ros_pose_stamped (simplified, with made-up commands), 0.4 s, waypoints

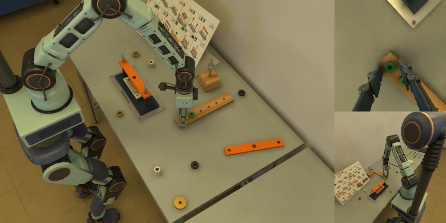R 450 -222 40, -1 0 -100, 51 86 0, 39. Base. Camera 3 -873 1168, 29 51 -81, 86 -51 -1
pose: {position: {x: 0.4505, y: -0.2224, z: 0.0404}, orientation: {x: -0.264, y: -0.964, z: 0.001, w: 0.005}}
gripper: {position: 0.0385}
base: {forward: 0.0000, left: 0.0000, turn_left: 0.000}

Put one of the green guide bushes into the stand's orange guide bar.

pose: {position: {x: 0.4503, y: -0.2223, z: 0.0407}, orientation: {x: -0.264, y: -0.965, z: 0.001, w: 0.004}}
gripper: {position: 0.0146}
base: {forward: 0.0002, left: -0.0001, turn_left: 0.000}
